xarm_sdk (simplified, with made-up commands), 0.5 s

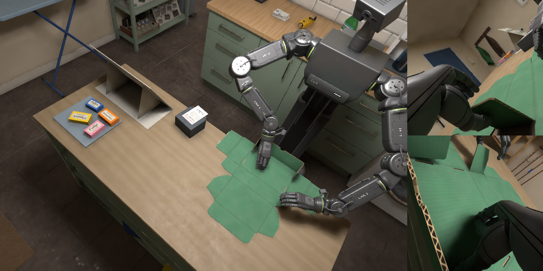R 441 -45 852, 1 0 -100, 83 55 1, 81, tips 12 -10 103, 17 87 105, 3 91 103, -10 89 102, -24 88 86. L 586 138 904, 31 -60 -74, -35 65 -68, 41, tips 12 -12 105, 17 -65 105, 3 -65 105, -10 -66 102, -23 -68 92. Base. Camera 1210 35 1918, -51 -30 -81, -63 77 12
right.set_servo_cartesian([441.0, -44.8, 852.0, 179.6, 0.1, 123.7])
right.set_gripper_position(850)
right.move_thumb(11.9, -9.9, 103.0)
right.move_index(17.3, 86.7, 105.0)
right.move_middle(2.6, 91.2, 103.0)
right.move_ring(-10.2, 89.4, 102.2)
right.move_little(-23.9, 87.6, 85.8)
left.set_servo_cartesian([585.7, 137.7, 904.0, -137.5, -0.3, -152.1])
left.set_gripper_position(430)
left.move_thumb(12.2, -11.7, 104.6)
left.move_index(17.3, -65.2, 104.9)
left.move_middle(3.4, -65.0, 104.9)
left.move_ring(-10.1, -65.6, 102.0)
left.move_little(-22.8, -67.6, 91.9)
base.move(0.0, 0.0, 0.0)

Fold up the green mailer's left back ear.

right.set_servo_cartesian([440.2, -47.4, 841.3, 184.2, -0.3, 123.8])
right.move_thumb(12.2, -10.5, 103.2)
right.move_index(17.4, 88.1, 104.3)
right.move_middle(3.4, 88.6, 105.3)
right.move_ring(-10.0, 89.0, 102.4)
left.set_servo_cartesian([590.6, 73.2, 884.1, -150.5, -0.5, -148.9])
left.set_gripper_position(400)
left.move_thumb(12.7, -14.8, 104.6)
left.move_index(17.3, -65.7, 105.3)
left.move_middle(3.4, -65.2, 105.0)
left.move_ring(-10.1, -65.7, 102.1)
left.move_little(-22.7, -67.6, 91.9)
base.move(-0.1, -0.1, 0.0)
